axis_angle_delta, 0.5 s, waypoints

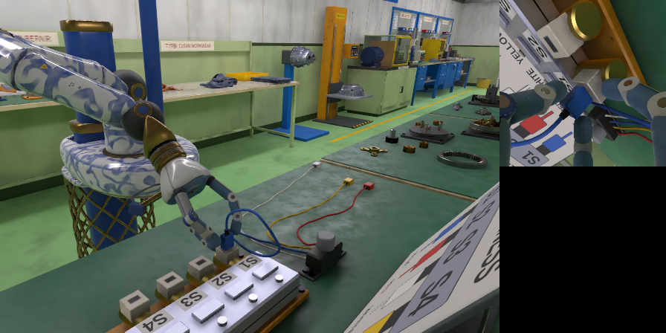R 599 -106 75, 75 9 -65, -40 85 -34, 35, tips 0 -25 147, 23 14 148, -21 13 147. Base. Camera 990 -416 376, -68 65 -34, 69 72 1

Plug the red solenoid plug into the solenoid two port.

position: -4.8 0.4 3.5; rotation: 0.56 0.65 -0.51 3.1; gripper: 3.3; index: -0.2 -0.2 -0.1; middle: 0.0 0.0 0.0
